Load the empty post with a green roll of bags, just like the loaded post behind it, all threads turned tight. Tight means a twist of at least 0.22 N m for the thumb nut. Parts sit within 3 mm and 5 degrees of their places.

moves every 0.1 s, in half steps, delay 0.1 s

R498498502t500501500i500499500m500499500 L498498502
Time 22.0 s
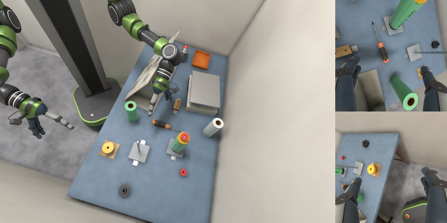C562 R401665301540581457408538488126t500425646i512574647m488574647e335624404 L509662336505591460439471426126t500575645i512426647m488426647e457616435

R506492503496494501500t500509500i500491500m500491500 L502482502499502496500
R519480507487486506500t500512500i500488500m500488500 L504458503496506489500
R535464511476476510500t500511499i500489499m500489499 L509424509493512481500
R548448516468468513500t500510499i500490499m500490499 L509400520490516472500
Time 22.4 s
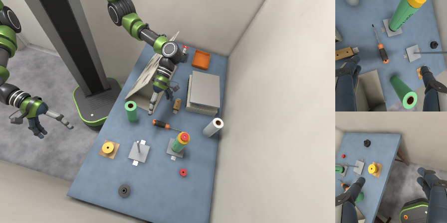C562 R403664301540580456408536482111t500435646i512563647m488563647e336624404 L509659336508591459437472428126t500575645i512426647m488426647e457616435

R558438519463462517500t500511500i500489500m500489500 L509382536487520466500
R568430521459456518500t500512500i500488500m500488500 L508374556486522461500
R572428521455454517500t500505501i500496501m500496501 L504376576486524459500
R576424520453452517500t500517499i500487500m500487500 L500384591486524459500
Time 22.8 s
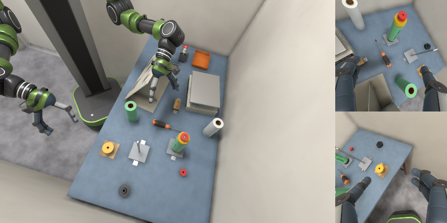C562 R413654303543574448412520456084t500449646i512550647m488550647e336624403 L511639342520585451424481437126t500575645i512426647m488426647e454618439

R574428520453454515500t500502500i500498500m500498500 L496400603487522464500
R570432519457458514500t500515498i500487499m500487499 L494416606489520468500
R562442518464464511500t500496500i500502500m500502500 L491434598490516472500
R550450516470470510500 L491452584493514479500
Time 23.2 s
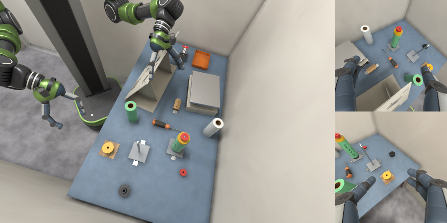C562 R425642306551564442426498433064t500460645i512541647m488541647e339624400 L511623358530575441415494448126t500575645i512426647m488426647e450621447

R535466511479478507500 L493470560496510485500
R519480507 L495484534
hold
hold
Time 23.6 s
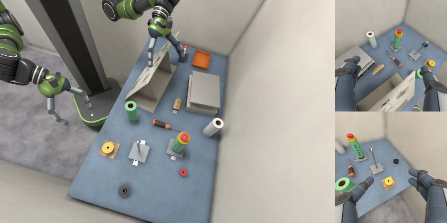C562 R431636308556559441435487425075t500453646i512546647m488546647e342623397 L510618367533571438412500453126t500575645i512426647m488426647e446622452

hold
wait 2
R496498501
R495498503 L497498504
R495498503
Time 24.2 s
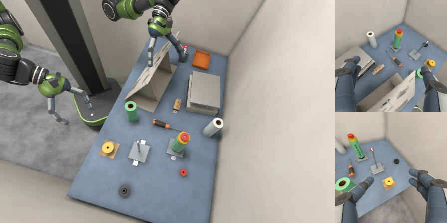C562 R432636308556559441435487425076t500453646i512546647m488546647e342623397 L510618368533571438412500453126t500575645i512426647m488426647e446622452

hold
hold
L498498502
B503499501
B510498504
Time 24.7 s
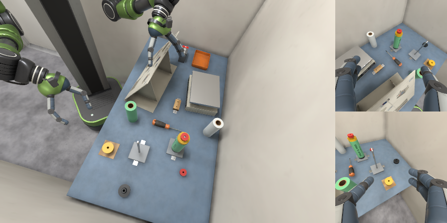C562 R431636308556559442435487425076t500453646i512546647m488546647e342623397 L510617368533571438412500453126t500575645i512426647m488426647e446622452

B521495507
B531493511
L501502492500500500500 B541490514
B548489517
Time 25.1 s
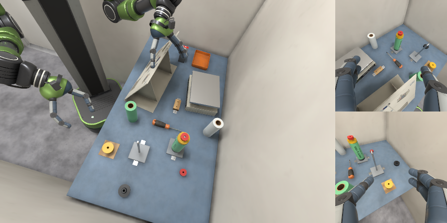C562 R436635303557558442436487424076t500453646i512546647m488546647e345623389 L514617364534571438413500452126t500575645i512426647m488426647e448622446

B553488518
R498500498 B555488520
B556487520
B555488520
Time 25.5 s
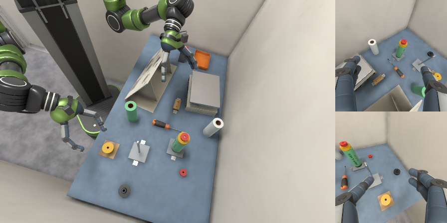C562 R449636287559559445440487421076t500453646i512546647m488546647e355623367 L524617351537571440415500448126t500575645i512426647m488426647e455622429

B551489518
B545490516
B538491513
B529493511
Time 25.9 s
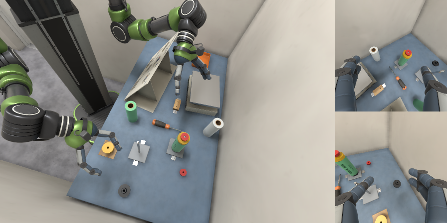C562 R467636268563559449445487418076t500453646i512546647m488546647e366623345 L537618337540571442418500443126t500575645i512426647m488426647e463622413

B519495507
B509498503
hold
hold
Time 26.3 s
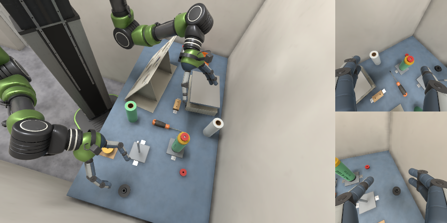C562 R473636261564559450447487416076t500453646i512546647m488546647e371623336 L543618331542571443419500441126t500575645i512426647m488426647e466622406

hold
hold
hold
hold
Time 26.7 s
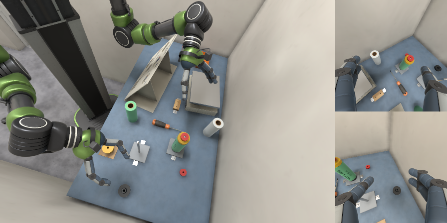C562 R473636262564559450447487416076t500453646i512546647m488546647e371623336 L542617333542571443419500441126t500575645i512426647m488426647e466622406

hold
hold
hold
hold
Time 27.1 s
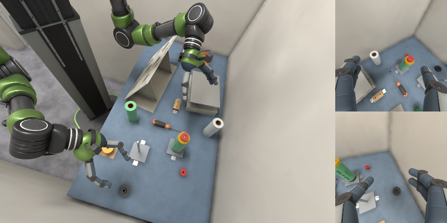C562 R473636261564559450447487416076t500453646i512546647m488546647e371623336 L543617332542571443419500441126t500575645i512426647m488426647e466622406

hold
hold
R495524493500498500500
R492552487
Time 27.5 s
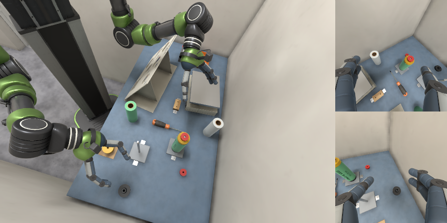C562 R473636262564559450447487416076t500453646i512546647m488546647e371623336 L542617332542571443419500441126t500575645i512426647m488426647e466622406

R487588480500496500500
R484610475500496498500
R478628472
R474636472500500498500
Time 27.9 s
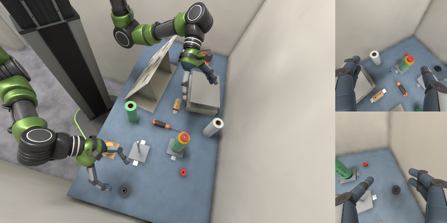C562 R472648259565559452448487415076t500453646i512546647m488546647e371623336 L542617332542571443419500441126t500575645i512426647m488426647e466622406

R474642472500502500500
R478640474
R484630475500504502500
R491612478
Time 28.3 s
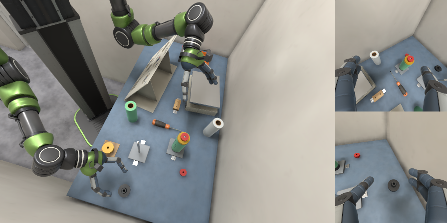C562 R469668254565558452448488415076t500453646i512546647m488546647e371623334 L542617332542571443419500441126t500575645i512426647m488426647e466622406

R499590482
R504566486
R505538493
hold
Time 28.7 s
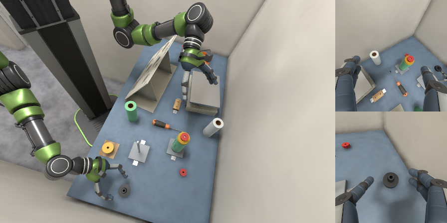C562 R468688250564559451447488416076t500453646i512546647m488546647e375622328 L542617332542571443419500441126t500575645i512426647m488426647e466622406

R500504500
hold
hold
hold
hold
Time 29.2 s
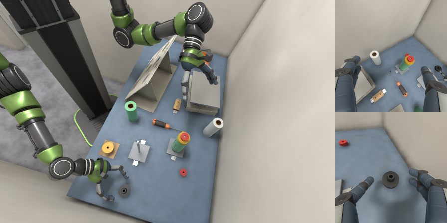C562 R468691249564559451447487416076t500453646i512546647m488546647e376621327 L542617332542571443419500441126t500575645i512426647m488426647e466622406

hold
R500498500
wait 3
R505516497t500504500i500496500m500496500
R511534492500502500500t500505500
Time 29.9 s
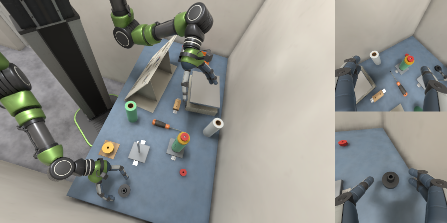C562 R468691249564559451447487416076t500453646i512546647m488546647e377621326 L542617332542571443419500441126t500575645i512426647m488426647e466622406

R518550489i500496500m500496500
R523554485t500507499i500495499m500495499
R518550487t500501500i500498500m500498500
R514540490
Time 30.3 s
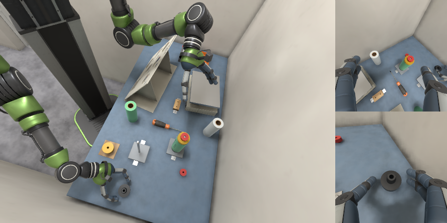C562 R472699247564559450446488417063t500460645i512540646m488540646e381619320 L542617332542571443419500441126t500575645i512426647m488426647e466622406

R507524495i500501500m500501500
hold
hold
Rt500499500
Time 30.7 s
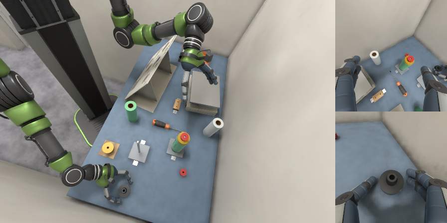C562 R473703246564559450446488417065t500459645i512541647m488541647e386615314 L542617332542571443419500441126t500575645i512426647m488426647e466622406

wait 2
Rt500508500i500492500m500492500
Rt500512500i500488500m500488500
Rt500512500i500488500m500488500
Rt500512500i500488500m500488500
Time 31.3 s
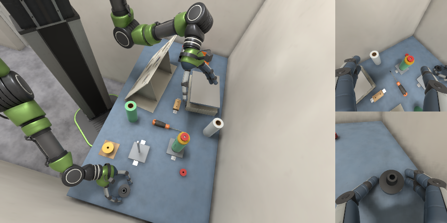C562 R473703246564559450446488417058t500462645i512537647m488537647e387615314 L542617332542571443419500441126t500575645i512426647m488426647e466622406

Rt500501499i500500499m500497499
Rt500505498i500500499m500494498
Rt500508497i500499499m500491498
hold
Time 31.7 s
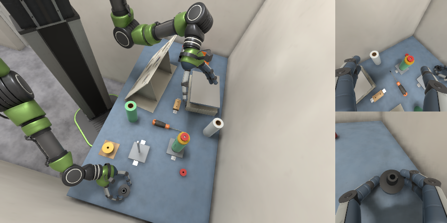C562 R473703246564559450446487417047t500467645i512528646m488534647e387615314 L542617332542571443419500441126t500575645i512426647m488426647e466622406

R498488502t500509498i500496499m500489498
R500472502
R501448504500498498500m500488498
R506426511
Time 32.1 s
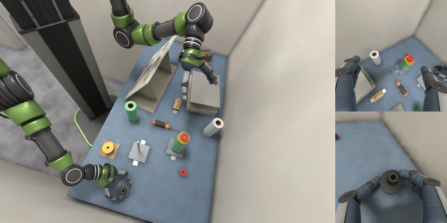C562 R473702246563559450446487417043t500469645i512525645m488534646e386616315 L542617332542571443419500441126t500575645i512426647m488426647e466622406

R511402522501494496500
R515384533501490496500
R520372544501486496500
R522366552501484496500
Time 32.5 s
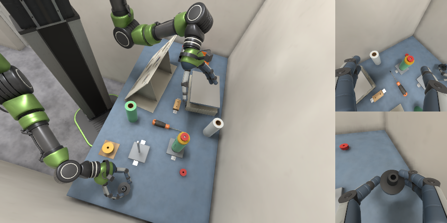C562 R475687249566558452448489415043t500469645i512524645m488534646e380620323 L542617332542571443419500441126t500575645i512426647m488426647e466622406

R523366560500482498500
R522368566500482498500
R523372570498480500500
R527378577498480502500
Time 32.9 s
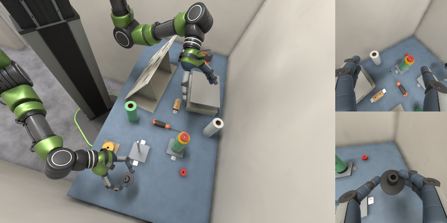C562 R479665258570558459457489411043t500469645i512524645m488534646e376622330 L542617332542571443419500441126t500575645i512426647m488426647e466622406

R528394579498480502500
R528418581498484502500
R523450574498488502500
R517478563500492502500
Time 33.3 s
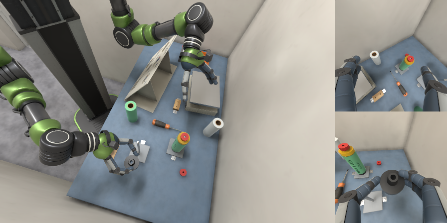C562 R484647271574558466467488407043t500469645i512524645m488534646e375622334 L542617332542571443419500441126t500575645i512426647m488426647e466622406

R507496544
R502502525
hold
hold
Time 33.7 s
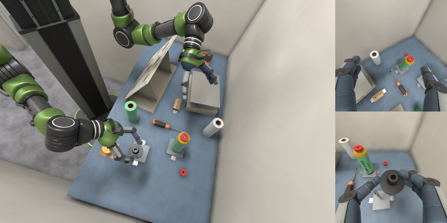C562 R486645279574559468470487406043t500469645i512524645m488534646e374623336 L542617332542571443419500441126t500575645i512426647m488426647e466622406

hold
R497498518
R498498536
R500500553498500500500
